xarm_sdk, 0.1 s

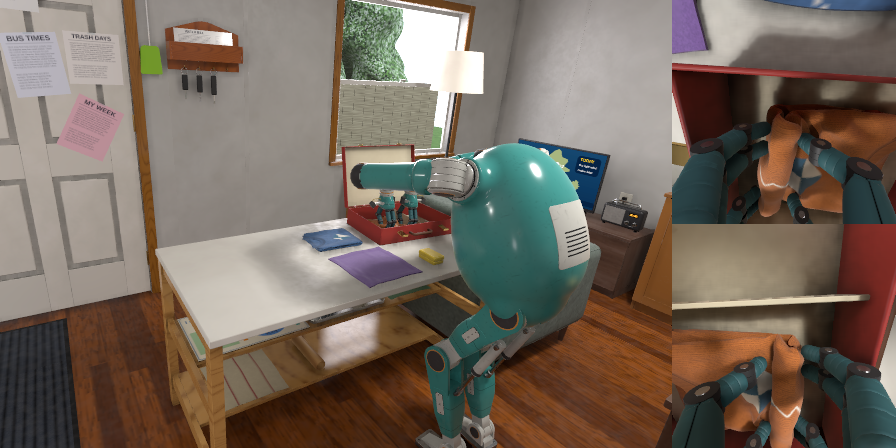R 520 -80 46, 2 8 -100, -99 12 -1, 37, tips 0 -27 145, 12 26 147, -12 26 147. L 541 20 48, 0 -6 -100, 99 -12 1, 28, tips 0 23 144, 12 -22 145, -12 -22 145. Base. Camera -721 1227 684, 75 -56 -34, -58 -81 6
right.set_servo_cartesian([520.1, -79.8, 45.8, -179.4, 4.6, -97.0])
right.set_gripper_position(246)
right.move_thumb(0.0, -27.4, 145.5)
right.move_index(11.5, 26.3, 146.6)
right.move_middle(-11.5, 26.1, 146.6)
left.set_servo_cartesian([541.0, 20.3, 48.2, 179.3, 3.5, 83.1])
left.set_gripper_position(189)
left.move_thumb(0.0, 23.2, 144.0)
left.move_index(11.5, -21.8, 145.1)
left.move_middle(-11.5, -22.0, 145.5)
base.move(0.0, 0.0, 0.0)

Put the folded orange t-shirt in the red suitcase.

right.set_servo_cartesian([516.3, -79.7, 51.3, -179.9, 4.1, -97.0])
right.set_gripper_position(244)
right.move_thumb(0.0, -27.8, 145.3)
right.move_index(11.5, 26.3, 146.5)
right.move_middle(-11.5, 26.6, 146.5)
left.set_servo_cartesian([537.5, 20.4, 53.9, 179.7, 3.4, 83.2])
left.set_gripper_position(144)
left.move_thumb(0.0, 19.2, 143.1)
left.move_index(11.5, -18.8, 144.3)
left.move_middle(-11.5, -18.5, 144.6)
base.move(0.0, 0.2, 0.0)
